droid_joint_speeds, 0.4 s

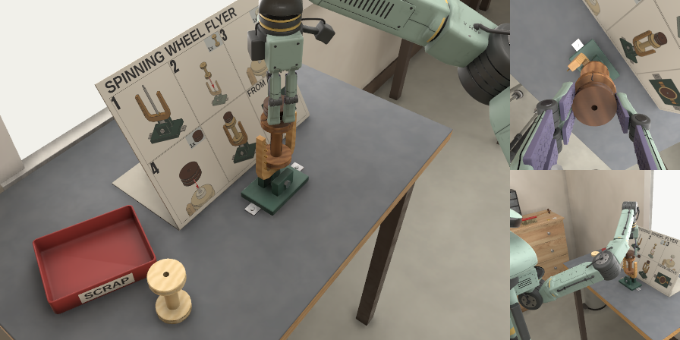R joints 49 110 -72 75 106 -112 -14, 768 -82 215, 0 0 -100, 72 -69 0, 45. Torso joints 614. Base. Camera 409 509 763, 40 -58 -72, -83 -56 -1

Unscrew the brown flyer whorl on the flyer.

[-0.01, -0.02, 0.03, 0.01, -0.04, -0.02, -2.00, 0.70, -0.001, 0.000, 0.000, 0.000]
